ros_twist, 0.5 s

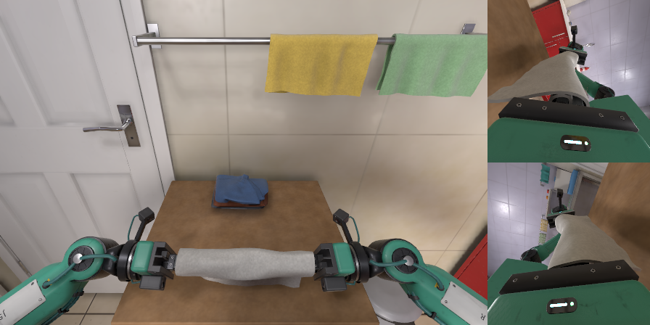R 413 -60 930, 0 100 -8, 44 -7 -90, 3. L 411 61 936, -1 -100 -7, -44 -6 90, 4. Base. Head 0 32. Camera 143 0 1324, 85 0 -53, 0 -100 0

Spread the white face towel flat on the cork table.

right_twist: {linear: {x: 0.022, y: 0.000, z: -0.065}, angular: {x: -0.10, y: -0.05, z: 0.00}}
right_gripper: {position: 0.004}
left_twist: {linear: {x: 0.023, y: 0.000, z: -0.063}, angular: {x: 0.10, y: -0.06, z: 0.00}}
left_gripper: {position: 0.004}
cmd_vel: {linear: {x: 0.000, y: 0.000}, angular: {z: 0.000}}
head: {pan: 0.00, tilt: 0.00}
